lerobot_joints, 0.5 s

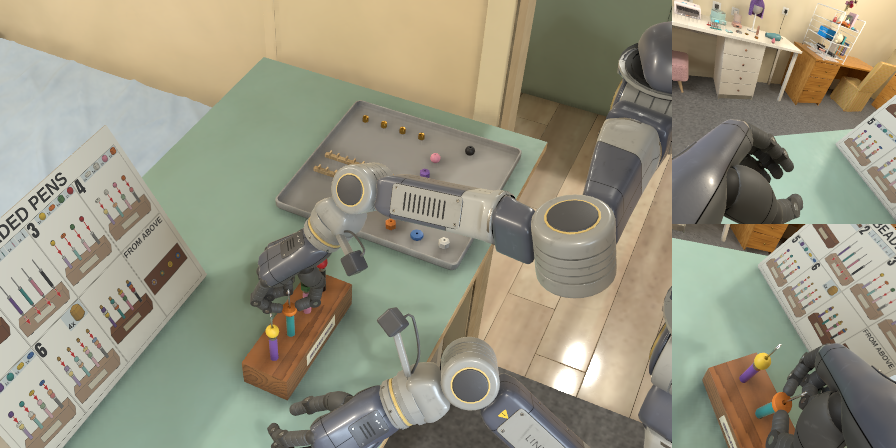R joints -61 89 103 87 -59 -53 -53, 564 -35 98, -3 3 -100, 97 25 -2, 8, tips 18 31 106, 18 62 108, 6 45 66, -10 41 59, -22 41 53. L joints 56 12 -71 121 -22 -71 100, 526 192 160, 73 -37 -57, -45 -89 0, 25, tips 15 -27 124, 21 -66 125, 4 -67 125, -12 -67 122, -27 -69 109. Torso joints 626. Base. Camera 393 808 1111, 9 -71 -70, -99 -12 0
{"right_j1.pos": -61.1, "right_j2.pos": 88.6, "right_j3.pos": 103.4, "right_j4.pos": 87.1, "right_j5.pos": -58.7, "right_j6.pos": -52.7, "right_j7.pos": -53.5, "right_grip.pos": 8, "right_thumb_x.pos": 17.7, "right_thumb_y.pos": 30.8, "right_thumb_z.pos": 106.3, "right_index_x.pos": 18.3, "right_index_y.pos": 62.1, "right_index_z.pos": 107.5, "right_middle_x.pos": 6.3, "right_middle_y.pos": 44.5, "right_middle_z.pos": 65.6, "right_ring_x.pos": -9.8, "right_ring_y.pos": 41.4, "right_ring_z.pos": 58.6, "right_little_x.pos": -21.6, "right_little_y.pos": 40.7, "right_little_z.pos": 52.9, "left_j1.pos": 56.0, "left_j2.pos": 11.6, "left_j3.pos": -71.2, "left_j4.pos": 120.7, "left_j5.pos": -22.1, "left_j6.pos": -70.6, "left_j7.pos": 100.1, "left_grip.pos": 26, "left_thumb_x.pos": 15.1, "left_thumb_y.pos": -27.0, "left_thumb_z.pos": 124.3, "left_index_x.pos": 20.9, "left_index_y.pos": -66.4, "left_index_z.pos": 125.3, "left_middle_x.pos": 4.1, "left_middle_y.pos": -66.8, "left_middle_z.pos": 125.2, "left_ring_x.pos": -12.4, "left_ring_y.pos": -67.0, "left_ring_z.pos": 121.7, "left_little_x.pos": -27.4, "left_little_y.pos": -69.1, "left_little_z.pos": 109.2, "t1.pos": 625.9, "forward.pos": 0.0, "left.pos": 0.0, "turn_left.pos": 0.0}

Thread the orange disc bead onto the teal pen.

{"right_j1.pos": -61.2, "right_j2.pos": 88.7, "right_j3.pos": 103.4, "right_j4.pos": 87.2, "right_j5.pos": -58.8, "right_j6.pos": -52.7, "right_j7.pos": -53.5, "right_grip.pos": 12, "right_thumb_x.pos": 17.9, "right_thumb_y.pos": 27.7, "right_thumb_z.pos": 106.3, "right_index_x.pos": 18.0, "right_index_y.pos": 65.4, "right_index_z.pos": 107.6, "right_middle_x.pos": 6.3, "right_middle_y.pos": 44.3, "right_middle_z.pos": 65.8, "right_ring_x.pos": -9.9, "right_ring_y.pos": 41.5, "right_ring_z.pos": 58.5, "right_little_x.pos": -20.9, "right_little_y.pos": 40.6, "right_little_z.pos": 53.4, "left_j1.pos": 56.0, "left_j2.pos": 11.6, "left_j3.pos": -71.2, "left_j4.pos": 120.7, "left_j5.pos": -22.1, "left_j6.pos": -70.6, "left_j7.pos": 100.1, "left_grip.pos": 26, "left_thumb_x.pos": 15.1, "left_thumb_y.pos": -26.8, "left_thumb_z.pos": 124.3, "left_index_x.pos": 20.9, "left_index_y.pos": -67.0, "left_index_z.pos": 125.5, "left_middle_x.pos": 4.1, "left_middle_y.pos": -66.7, "left_middle_z.pos": 124.8, "left_ring_x.pos": -12.4, "left_ring_y.pos": -67.1, "left_ring_z.pos": 121.7, "left_little_x.pos": -27.3, "left_little_y.pos": -69.1, "left_little_z.pos": 109.2, "t1.pos": 625.9, "forward.pos": -0.2, "left.pos": -0.1, "turn_left.pos": 0.0}
